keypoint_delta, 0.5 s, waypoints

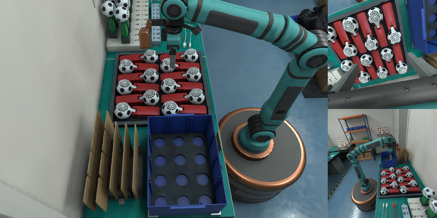R 34 673 713, 0 100 0, -4 0 -100, 110. Base. Camera 1014, 0 83 55, 100 0 0

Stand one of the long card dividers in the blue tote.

R500500499 B503621499
